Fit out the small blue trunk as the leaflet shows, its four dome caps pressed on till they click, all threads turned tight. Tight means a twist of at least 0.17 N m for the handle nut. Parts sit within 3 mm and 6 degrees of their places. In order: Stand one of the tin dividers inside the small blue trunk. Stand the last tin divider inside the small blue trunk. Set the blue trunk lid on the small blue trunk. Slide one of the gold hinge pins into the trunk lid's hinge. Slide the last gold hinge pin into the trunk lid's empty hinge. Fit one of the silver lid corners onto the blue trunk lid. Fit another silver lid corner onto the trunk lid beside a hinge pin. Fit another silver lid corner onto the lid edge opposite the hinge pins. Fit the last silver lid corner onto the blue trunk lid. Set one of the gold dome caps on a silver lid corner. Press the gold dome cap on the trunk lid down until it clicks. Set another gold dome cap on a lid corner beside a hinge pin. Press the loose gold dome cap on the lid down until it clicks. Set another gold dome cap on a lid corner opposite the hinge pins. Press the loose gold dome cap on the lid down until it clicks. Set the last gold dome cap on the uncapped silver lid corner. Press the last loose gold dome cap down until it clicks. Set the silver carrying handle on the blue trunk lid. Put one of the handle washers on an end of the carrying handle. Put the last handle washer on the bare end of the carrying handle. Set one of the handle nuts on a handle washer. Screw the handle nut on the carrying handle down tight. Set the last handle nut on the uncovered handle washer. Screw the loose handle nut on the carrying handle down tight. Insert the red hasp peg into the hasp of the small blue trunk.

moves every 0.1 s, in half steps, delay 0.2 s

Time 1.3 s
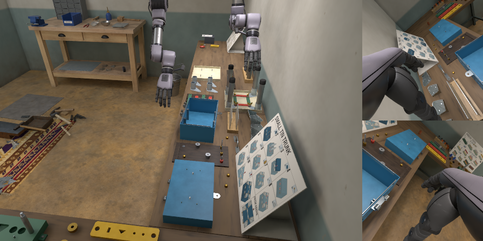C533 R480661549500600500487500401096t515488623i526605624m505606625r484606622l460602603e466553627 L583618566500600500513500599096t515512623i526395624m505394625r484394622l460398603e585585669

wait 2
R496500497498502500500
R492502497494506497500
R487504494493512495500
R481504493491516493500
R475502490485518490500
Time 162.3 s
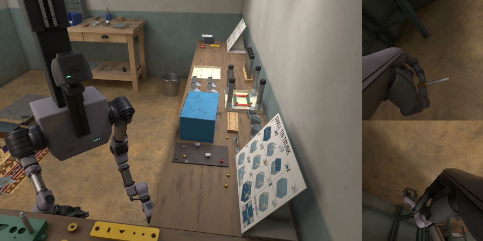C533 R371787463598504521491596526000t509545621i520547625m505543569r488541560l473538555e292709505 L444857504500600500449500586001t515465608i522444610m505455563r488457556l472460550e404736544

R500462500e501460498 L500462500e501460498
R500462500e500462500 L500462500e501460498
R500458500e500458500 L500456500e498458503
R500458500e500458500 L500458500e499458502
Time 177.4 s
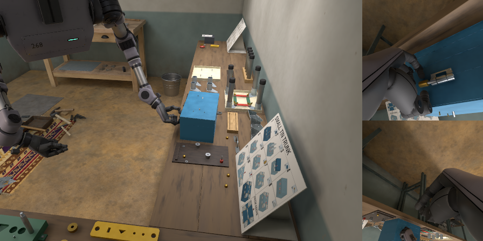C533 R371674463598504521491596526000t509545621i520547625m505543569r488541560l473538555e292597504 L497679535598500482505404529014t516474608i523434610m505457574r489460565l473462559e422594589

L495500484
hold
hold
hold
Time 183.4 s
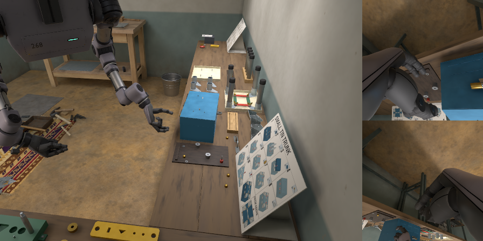C533 R371674464598504521491596526000t509546621i520548625m505543569r488541560l473538555e292597504 L480676515595530492531412535062t515493624i524418625m505414625r489460566l473462559e391603573

L493506394495488539500t500489500i499511500m500511500
L499506393496488538500t500490500i499511500m500511500
L504504390495488536500t500490500i500505500m500511500
L506506394495490536500t500490500i500505500m500505500
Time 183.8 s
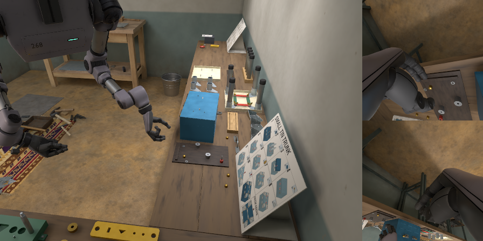C533 R371674463598504521491596526000t509546621i520548625m505543569r488541560l473538555e292597504 L478679493584555498550425542035t515480625i522433625m505428625r489460566l473462559e390616550

L510506395496490535500t500496500m500505500
L515504395496490532500t500496500m500504500
L516504394496490532500t500496499i500502499m500503499
L519504396497490530500t500499500i500500499m500501500
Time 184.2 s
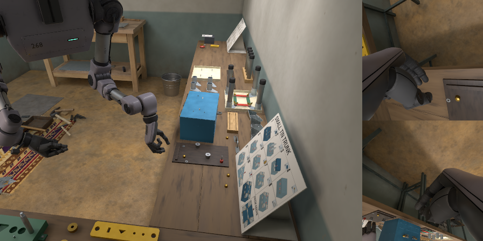C533 R371674463598504521491596526000t509546621i520548625m505543569r488541560l473538555e292597504 L479681469567574501564441549020t515472625i522437625m505436626r489460566l473462559e402625528

L519506396495490529500t500499500i500501500m500501500
L519506396497492528500t501494499i500502500m500503499r500500499l500500499
L521504400497492528500t500499500i500498501m500501500r500500499l500500501
L521502413496492522500i500499500r500501500l500500501
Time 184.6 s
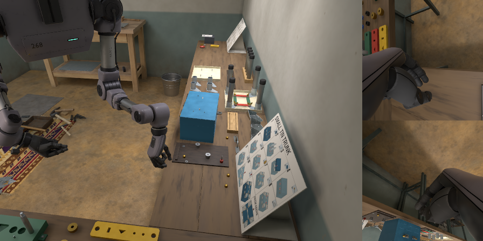C533 R371674463598504521491596526000t509546621i520548625m505543569r488541560l473538555e292597504 L482682446550587503571457555015t515469624i522439625m505438625r489460566l473462559e419627508

L517502435495494516500r500500501l500500501
L506502466497498510500m500499500
Ll500500499
hold
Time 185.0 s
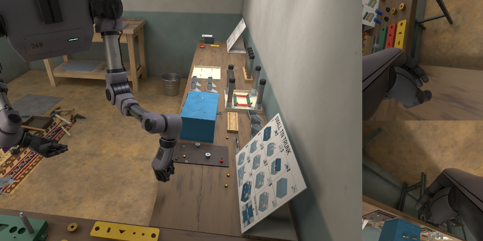C533 R371674463598504521491596526000t509546621i520548625m505543569r488541560l473538555e292597504 L485683432538593503574468559016t515469624i522438625m505438625r489460566l473462560e430624497

hold
L500500500
B503503504
B508509514
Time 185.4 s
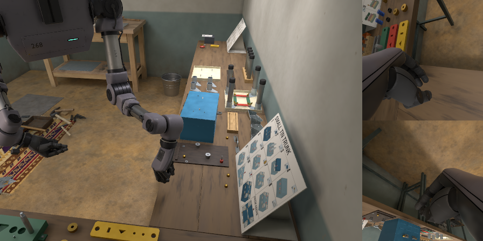C533 R371674463598504521491596526000t509546621i520548625m505543569r488541560l473538555e292597504 L485683432538593503574468559016t515469624i522438625m505437625r489460567l473462559e430624497

B514516526
B520524537
B525530546
B529537556
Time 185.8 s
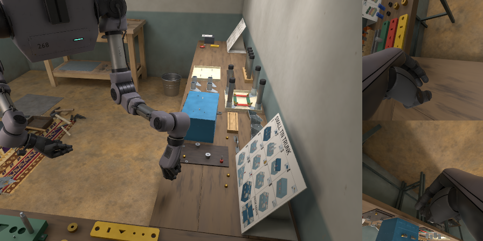C533 R381674463596504528489596525000t509546621i520548625m505543569r488541560l473538555e300597498 L497683439537593505570468564016t515469624i522438625m505437625r489460567l473462559e438624500

B533542564
B536546569
B538549574
B540551577
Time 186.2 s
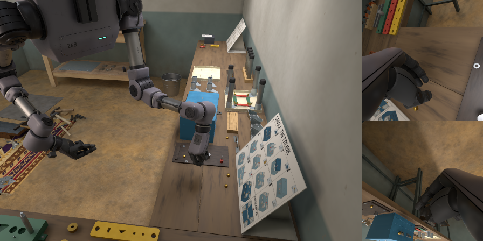C533 R409674465589504545485596522000t509546621i520548625m505543569r488541560l473538555e323597485 L528683464536593512557468576016t515469624i522438625m505437625r489460567l473462559e458624513

B540552578
B539551576
B538549574
B537547571
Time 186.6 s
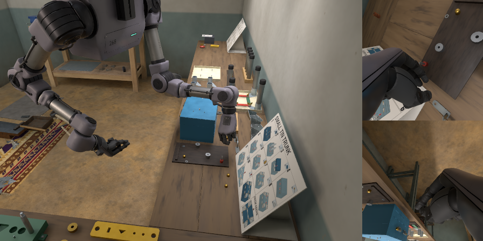C533 R444674476576504565480596518000t509546621i520548625m505543569r488541560l473538555e356597475 L560683502532593520537468587016t515469624i522438625m505437625r489460567l473462559e480624533

B534543566
B530538558
B526532550
B521526540
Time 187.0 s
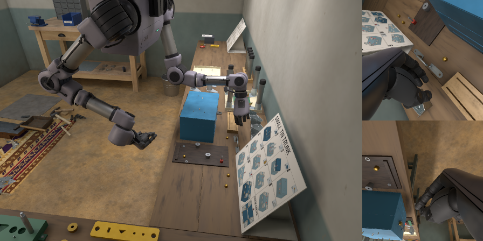C533 R470674491562504579477596514000t509546621i520548625m505543569r488541560l473538555e384597472 L578683540527593526519468593016t515469624i522438625m505437625r489460567l473462559e494624555

B516518529
B510511518
hold
hold
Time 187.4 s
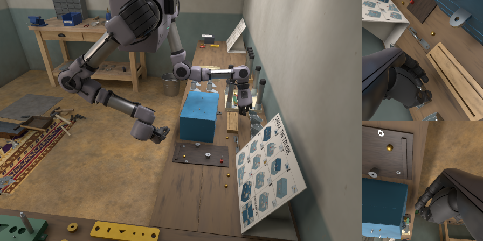C533 R482674500554504584475596512000t509546621i520548625m505543569r488541560l473538555e397597473 L585683559525593528510468594016t515469624i522438625m505437625r489460567l473462559e499624565

hold
hold
hold
hold
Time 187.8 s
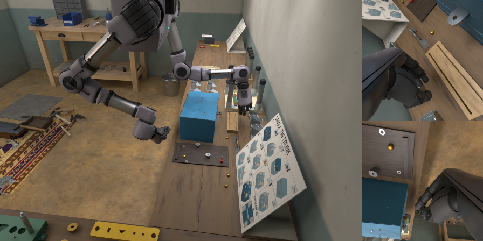C533 R481674500554504584475596512000t509546621i520548625m505543569r488541560l473538555e397597473 L584683558525593528510468594016t515469624i522438625m505437625r489460567l473462559e499624565

L502502500
L518508498
L537516493
L559524488
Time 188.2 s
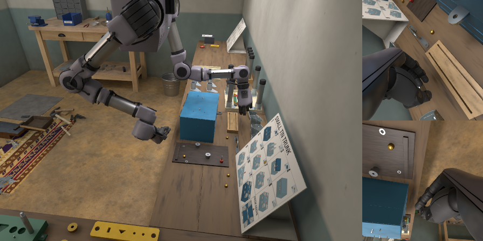C533 R481674500554504584475596512000t509546621i520548625m505543569r488541560l473538555e397597473 L586684558525593529510468594016t515469624i522438625m505437625r489460567l473462559e501624565

L569528487
L561526488
L543518490
L520510495
